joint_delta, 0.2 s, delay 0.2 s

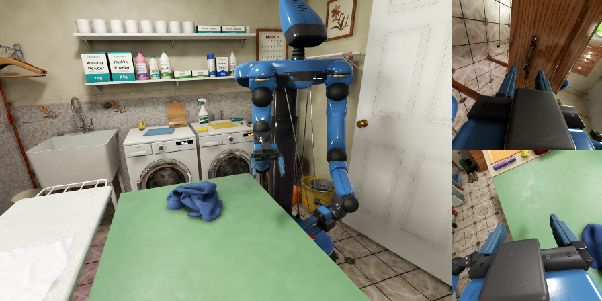R joints 19 5 143 7 -94 -5, 514 -334 338, 81 -14 -57, -17 -99 0, 94. L joints -24 22 58 70 -58 2, 539 -183 73, 11 -92 -37, 5 -37 93, 42. Torso joints 570. Base. Camera 1254 -609 697, -94 15 -32, 17 98 -4

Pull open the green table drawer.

L492513469511514482498 B500500500
